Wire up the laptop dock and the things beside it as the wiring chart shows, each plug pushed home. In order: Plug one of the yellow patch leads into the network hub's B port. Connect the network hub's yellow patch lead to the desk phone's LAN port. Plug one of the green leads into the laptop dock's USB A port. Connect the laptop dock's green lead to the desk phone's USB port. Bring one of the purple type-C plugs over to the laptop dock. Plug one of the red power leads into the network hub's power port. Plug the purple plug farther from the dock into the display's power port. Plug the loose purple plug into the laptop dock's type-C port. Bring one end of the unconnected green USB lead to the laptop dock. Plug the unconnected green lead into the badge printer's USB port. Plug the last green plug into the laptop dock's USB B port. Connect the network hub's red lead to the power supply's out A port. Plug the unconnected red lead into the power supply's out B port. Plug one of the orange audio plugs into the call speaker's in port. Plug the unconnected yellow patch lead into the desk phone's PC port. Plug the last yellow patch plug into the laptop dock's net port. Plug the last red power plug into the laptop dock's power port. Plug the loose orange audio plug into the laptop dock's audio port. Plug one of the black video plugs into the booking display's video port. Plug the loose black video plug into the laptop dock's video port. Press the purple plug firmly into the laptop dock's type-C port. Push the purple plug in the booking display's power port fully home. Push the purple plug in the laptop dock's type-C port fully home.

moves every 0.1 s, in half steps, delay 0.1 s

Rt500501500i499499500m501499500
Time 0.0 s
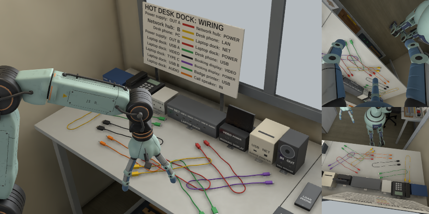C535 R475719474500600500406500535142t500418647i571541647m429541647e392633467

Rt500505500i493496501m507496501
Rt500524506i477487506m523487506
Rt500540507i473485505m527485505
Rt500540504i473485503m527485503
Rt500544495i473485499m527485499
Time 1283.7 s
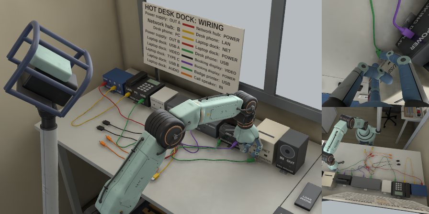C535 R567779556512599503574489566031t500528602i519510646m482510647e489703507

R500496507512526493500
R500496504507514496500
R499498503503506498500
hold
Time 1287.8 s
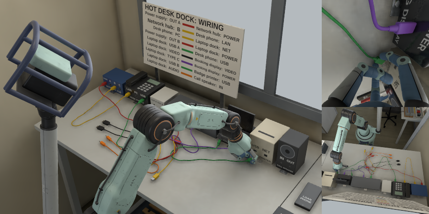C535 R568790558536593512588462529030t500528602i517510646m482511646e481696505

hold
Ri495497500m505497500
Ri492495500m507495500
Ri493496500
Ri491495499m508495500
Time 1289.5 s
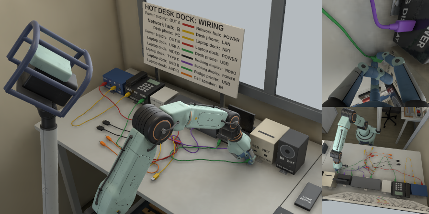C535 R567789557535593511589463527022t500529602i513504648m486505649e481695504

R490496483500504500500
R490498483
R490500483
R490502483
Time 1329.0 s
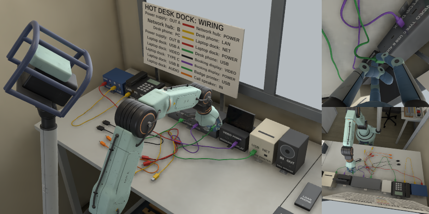C535 R535770588522593531554462575018t500528602i511504647m490504647e468689504

R491476533503512498500
R493482536503508498500
R497486539503506498500
R500488539502504499500
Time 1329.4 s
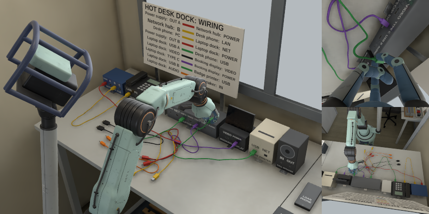C535 R533766595526591531559460570018t500529602i511504647m490504647e467690507

R503492537502502499500
R505500536
R506504534
R506508526502498499500
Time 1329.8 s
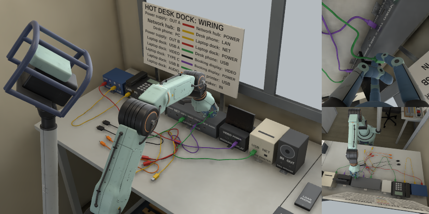C535 R534764604527591531560459568018t500528602i511504647m490504647e469694512

R507514524503498498500
R506516518503500498500
R505514513502500496500
R504508507
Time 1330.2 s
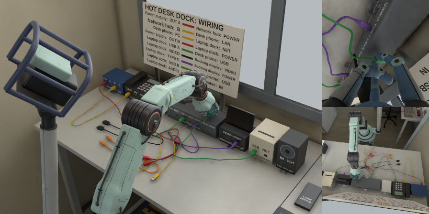C535 R535767608528590533559457568018t500529602i511504647m490504647e471697516

R501504502502500499500
hold
hold
hold
R501500502
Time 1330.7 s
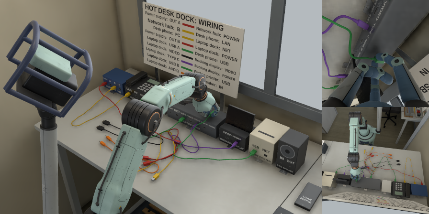C535 R536768609529590534559456568018t500529602i511504647m490504647e471697516

R505500504
R506500506498500501500
R506502506
R503504505
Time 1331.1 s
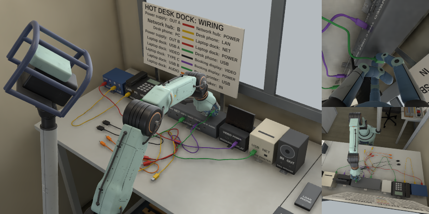C535 R537768610528590533559457568018t500529602i511504647m490504647e472698517

R502504503
R501506502
R501506502
R501504502
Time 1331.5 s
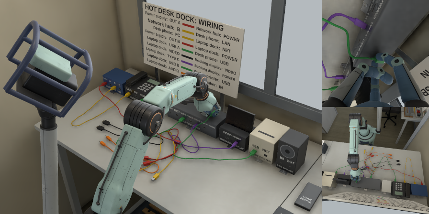C535 R537769610528590533559456568018t500529602i511504647m490504647e472699518

R500502500
hold
hold
hold
Ri511506499m488507500
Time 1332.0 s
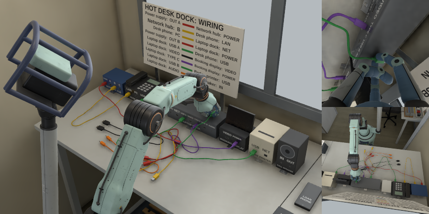C535 R537770610528590533559456568018t500528602i511504647m490504647e472700518

Rm489506499
Ri511506498m489506498
Ri510506500m490506500
Ri503504501m496503501
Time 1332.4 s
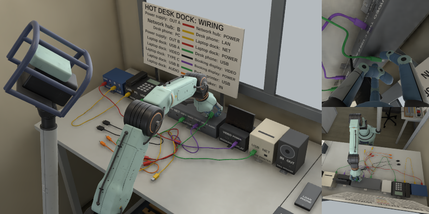C535 R537770610528590533559456568033t500529602i521509645m480510645e472700518

Ri500502501m500501501
Ri498500501
hold
Ri499500500
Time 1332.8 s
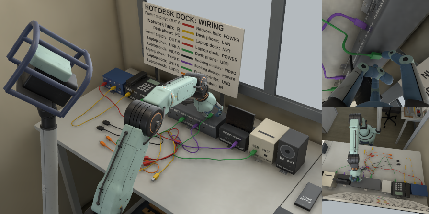C535 R537770610528590533559456568037t500529602i523512647m478512646e472700518

Ri499500500
hold
hold
R499496498495500503500
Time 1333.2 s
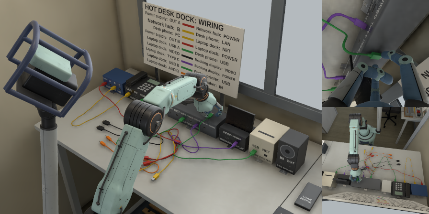C535 R537770610528590533559456568036t500529602i522512647m478512646e472700518

R497492495491500508500
R493490492489500509500
R493486492487500510500
R494486494485500514500
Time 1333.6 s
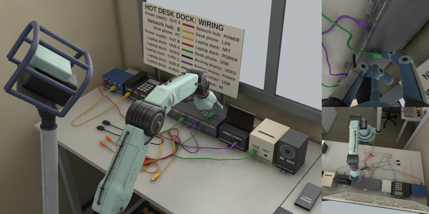C535 R536768609524593527561464571036t500529602i522512647m478512646e473701520

R496488498485500514500
R499488498486500513500
R499488498486500513500
R500490500487500510500
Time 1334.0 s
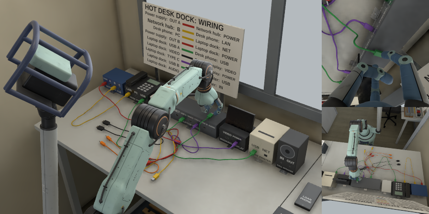C535 R535765608514598517564478574036t500528602i522512647m478512646e477709525

R500494500489500509500
hold
hold
hold
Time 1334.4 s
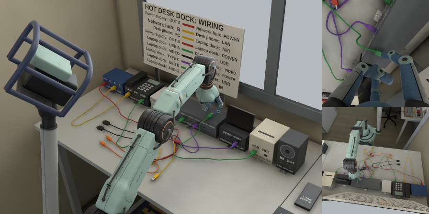C535 R535764608509599511565486575036t500529602i522512647m478512646e481719531

hold
hold
Ri497498500m504499500
hold
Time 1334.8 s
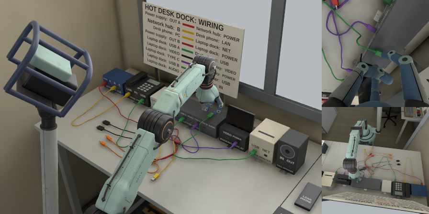C535 R535764608509599511565486575036t500528602i521512647m478512646e481719531

hold
Rm501499500
Ri499500500
hold
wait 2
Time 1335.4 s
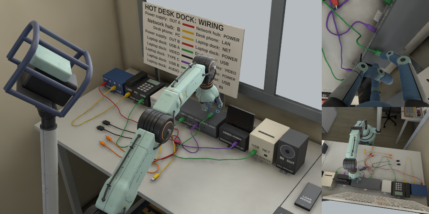C535 R535764608509599511565486575031t500529602i518511647m482511646e481719531

hold
R498502501499498503500
R497506502500496504500
R498510504500494504500
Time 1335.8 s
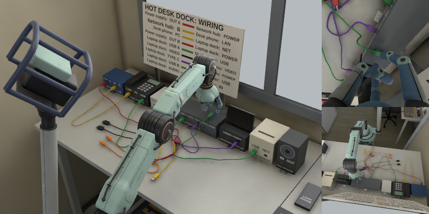C535 R534764608508599511564487576031t500529602i518511647m482511646e481719531

R497510502500494507500
R497512502500494507500
R497510502500496504500
hold
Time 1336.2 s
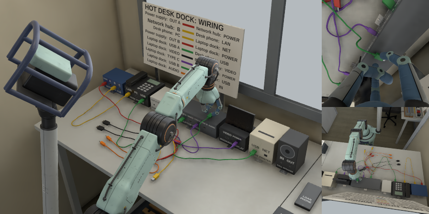C535 R534766609503599511561489578031t500528602i518511647m482511646e483723533

hold
hold
R500504500
R501508502
R501510502
